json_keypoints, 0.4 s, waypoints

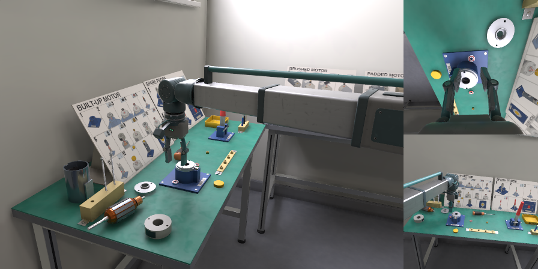R 822 -267 97, -1 -1 -100, 100 -3 -1, 42. Base. Camera 452 498 500, 33 -88 -35, -93 -35 2
{"arm": {"points": [823.9, -266.1, 216.5, 791.4, -266.4, 96.9, 853.3, -268.3, 96.2]}, "base": [0.0, 0.0, 0.000]}

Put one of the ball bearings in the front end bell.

{"arm": {"points": [825.0, -261.5, 197.3, 795.1, -251.7, 77.5, 854.2, -270.8, 77.2]}}
